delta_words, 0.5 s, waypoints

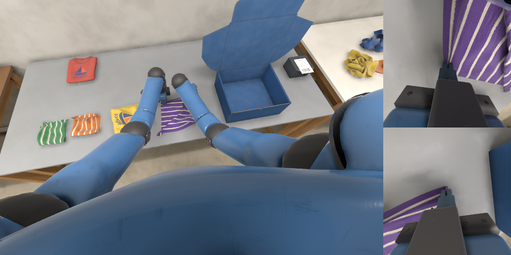R 8 773 543, 29 92 28, 95 -32 7, 2. L -163 781 508, 0 100 0, 17 0 -99, 2. Base. Camera 1594, 0 92 40, 100 0 0

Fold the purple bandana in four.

R right 1 up 14 away 1 tipaway 1 ccw 1 tipleft 4 open 2 L left 5 up 13 near 3 tipaway 3 open 1 B500500500
